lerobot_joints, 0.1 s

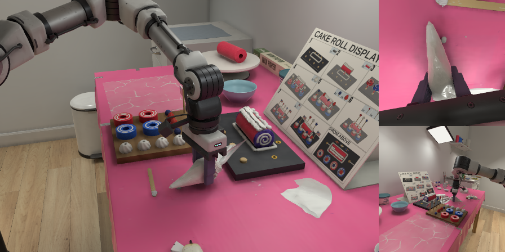R joints -37 104 107 113 -97 -69 -87, 676 -128 789, 0 0 -100, -24 97 0, 34. Torso joints 581. Base. Camera 455 -801 1280, 24 86 -46, 96 -28 -1
{"j1.pos": -36.7, "j2.pos": 104.1, "j3.pos": 107.4, "j4.pos": 113.0, "j5.pos": -96.6, "j6.pos": -68.8, "j7.pos": -87.1, "grip.pos": 31, "t1.pos": 581.2, "forward.pos": 0.0, "left.pos": 0.0, "turn_left.pos": 0.0}

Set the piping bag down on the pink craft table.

{"j1.pos": -35.0, "j2.pos": 104.3, "j3.pos": 105.9, "j4.pos": 115.4, "j5.pos": -96.5, "j6.pos": -69.7, "j7.pos": -75.8, "grip.pos": 30, "t1.pos": 581.3, "forward.pos": 0.0, "left.pos": 0.0, "turn_left.pos": 0.1}
